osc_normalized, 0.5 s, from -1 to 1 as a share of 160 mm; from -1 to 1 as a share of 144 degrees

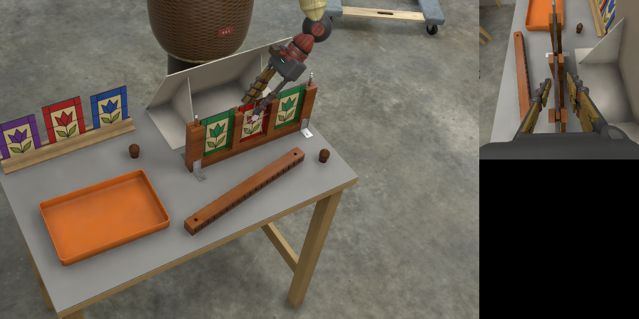R 623 -132 175, 2 -63 -78, -100 -3 0, 36. Base. Camera 1642 -870 1354, -54 38 -75, 48 87 9

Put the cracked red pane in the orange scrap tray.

[0.025, -0.007, -0.001, 0.000, 0.000, 0.000, 0.99, 0.000, 0.000, 0.000]
